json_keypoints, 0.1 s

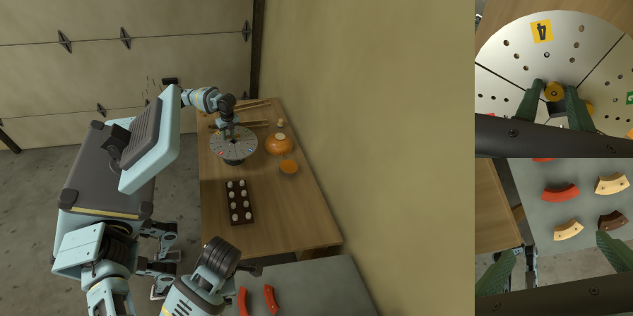R 420 -362 1025, 1 0 -100, 0 -100 0, 110. L 511 351 939, 0 -1 -100, 93 36 0, 33. Base. Camera 429 -549 1769, 10 66 -74, 99 -15 0
{"right": {"points": [419.1, -362.4, 1144.9, 420.0, -297.1, 1025.1, 420.0, -427.1, 1024.8]}, "left": {"points": [510.7, 352.0, 1059.3, 535.1, 360.9, 939.2, 485.9, 341.9, 939.4]}, "base": [0.0, 0.0, 0.000]}

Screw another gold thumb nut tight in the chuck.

{"right": {"points": [419.0, -362.4, 1145.2, 420.0, -297.1, 1025.4, 419.9, -427.1, 1025.1]}, "left": {"points": [510.5, 351.8, 1059.8, 527.6, 371.4, 939.7, 493.7, 330.9, 939.9]}, "base": [0.0, 0.2, 0.000]}
